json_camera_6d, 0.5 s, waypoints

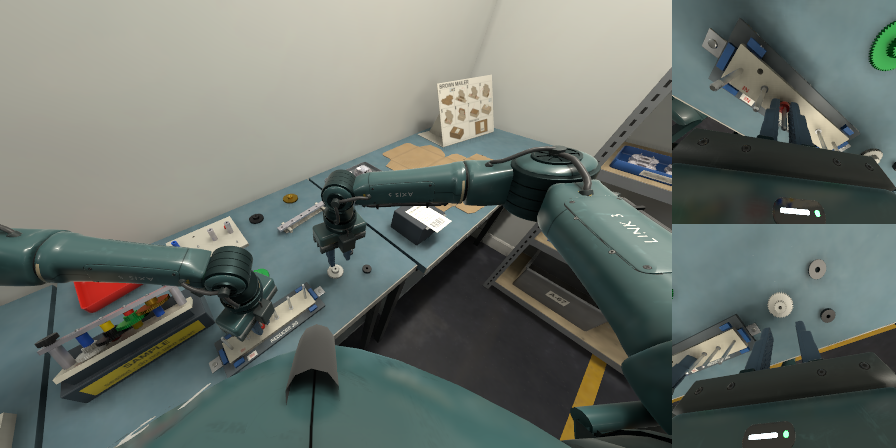R 8 86 566, 0 71 70, 89 -32 32, 33. L -165 221 493, 0 72 70, 39 -64 66, 14. Base. Camera 539, 0 -72 -70
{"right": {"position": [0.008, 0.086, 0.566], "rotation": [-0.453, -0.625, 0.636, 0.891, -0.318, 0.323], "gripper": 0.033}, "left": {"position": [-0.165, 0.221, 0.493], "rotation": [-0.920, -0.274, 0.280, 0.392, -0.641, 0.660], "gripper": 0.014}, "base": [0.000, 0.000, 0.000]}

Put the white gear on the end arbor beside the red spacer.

{"right": {"position": [-0.002, 0.106, 0.606], "rotation": [-0.453, -0.628, 0.633, 0.891, -0.313, 0.328], "gripper": 0.033}, "left": {"position": [-0.166, 0.201, 0.474], "rotation": [-0.920, -0.274, 0.280, 0.392, -0.642, 0.659], "gripper": 0.029}, "base": [0.000, 0.000, 0.000]}
